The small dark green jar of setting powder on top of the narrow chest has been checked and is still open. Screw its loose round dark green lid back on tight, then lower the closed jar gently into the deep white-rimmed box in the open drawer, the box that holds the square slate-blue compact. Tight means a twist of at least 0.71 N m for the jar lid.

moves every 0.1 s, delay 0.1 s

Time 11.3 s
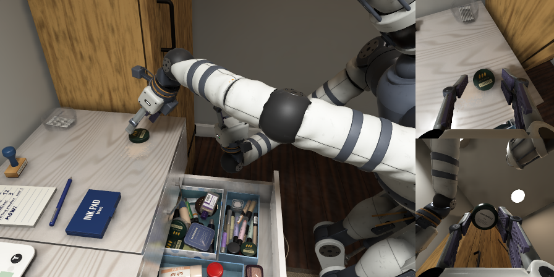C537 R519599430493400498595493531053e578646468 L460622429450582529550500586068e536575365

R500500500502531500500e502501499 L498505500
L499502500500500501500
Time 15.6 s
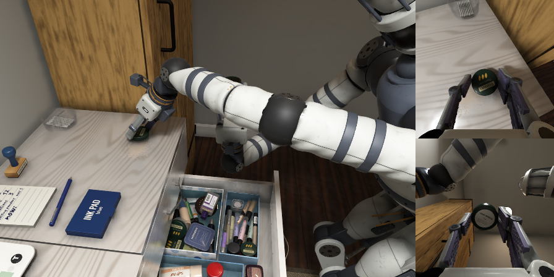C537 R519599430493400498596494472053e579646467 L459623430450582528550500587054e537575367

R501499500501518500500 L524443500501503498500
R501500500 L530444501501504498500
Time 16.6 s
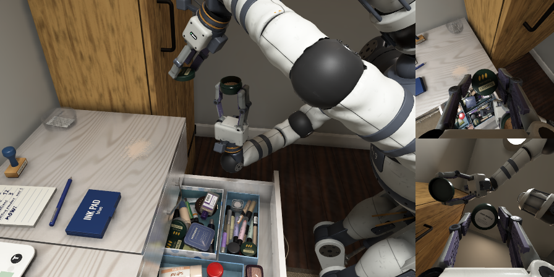C537 R519599430493400498588495452053e580647466 L496581431458583536559495581054e545547348

L536506501
L526507501
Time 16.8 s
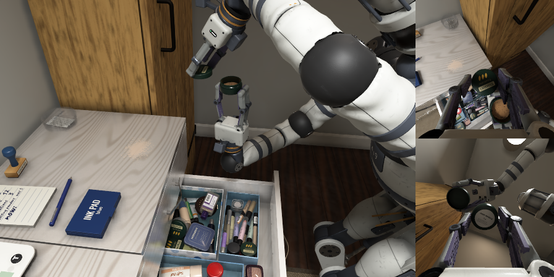C537 R519599430493400498588495452053e580647466 L504581431459584536559495580054e546545345

L515505501
L508503500
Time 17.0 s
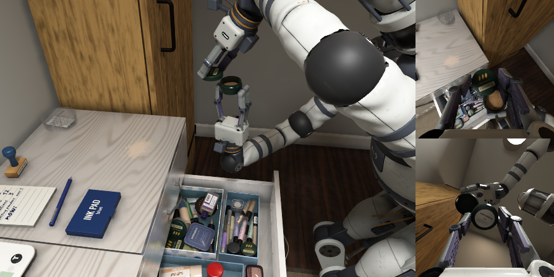C537 R519599430493400498588495452053e580647466 L509582431459584536560494580054e546544345

hold
L501501500
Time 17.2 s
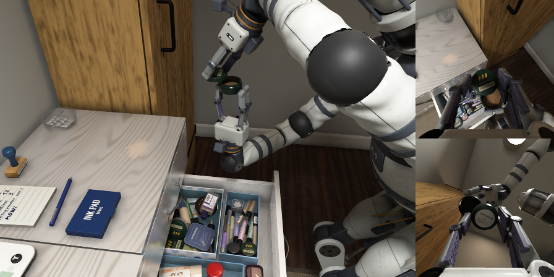C537 R519599430493400498588495452053e580647466 L510583431460584536560494580054e546544345

hold
hold
hold
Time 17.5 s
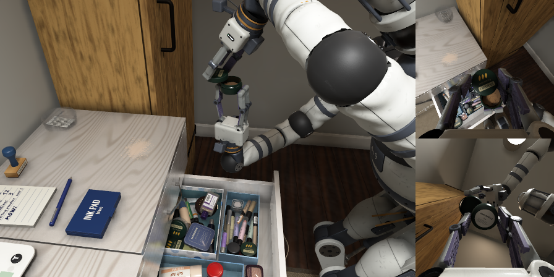C537 R519599430493400498588495452053e580647466 L510583431460584536560494580054e546544345

L505500499
L510499498
L515499497
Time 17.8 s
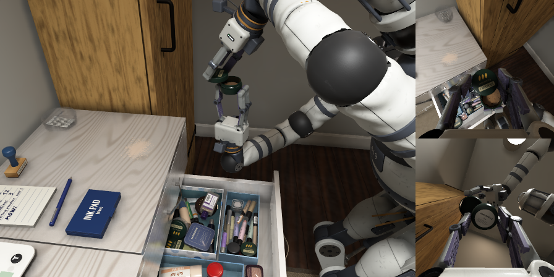C537 R519599430493400498588495452053e580647466 L511583431460584536560494580054e547544344

L516499497
L514500497
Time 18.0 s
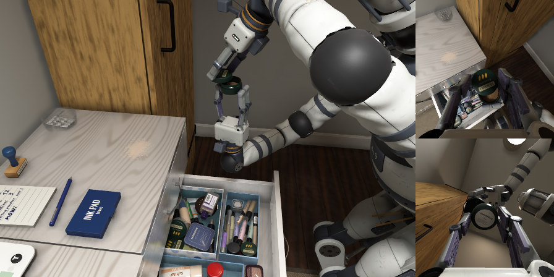C537 R519599430493400498588495452053e580647466 L514583430460584536560494580054e547543343

L512500498
L508501499
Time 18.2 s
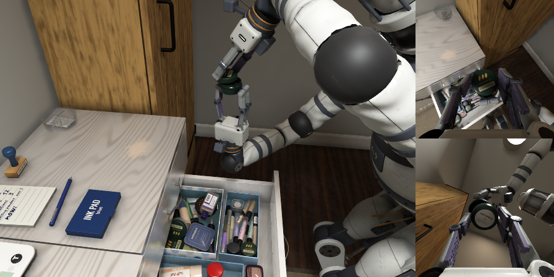C537 R519599430493400498588495452053e580647466 L517583430460584536560494580054e548542342

L505502500
L502504500
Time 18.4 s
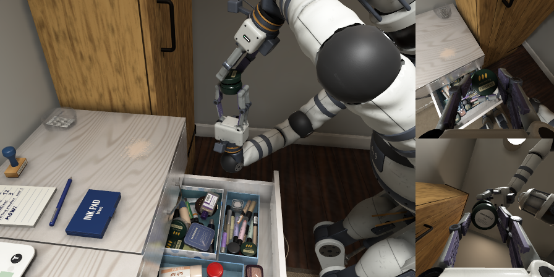C537 R519599430493400498588495452053e580647466 L518583430460584536560494580054e548542342

L500505500
L500505500
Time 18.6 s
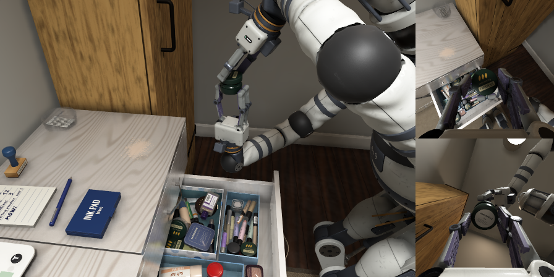C537 R519599430493400498588495452053e580647466 L518584430460584536560494580054e548542342

L500505500
L501505500
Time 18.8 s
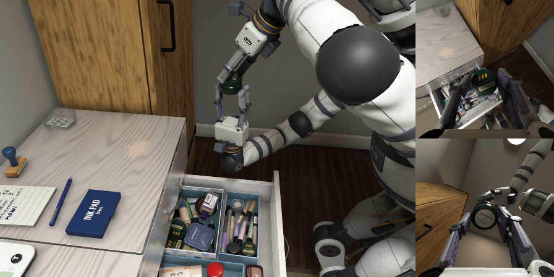C537 R519599430493400498588495452053e580647466 L518585430460584536560494580054e548542342

L500505500
L500503500
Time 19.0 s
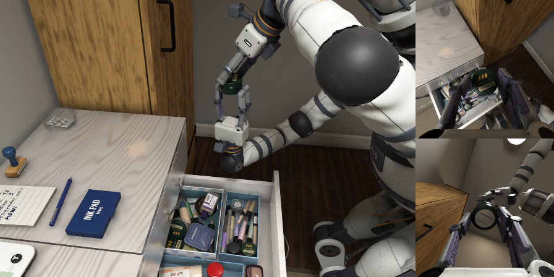C537 R519599430493400498588495452053e580647466 L519586430460584536560494580054e548542342

hold
hold
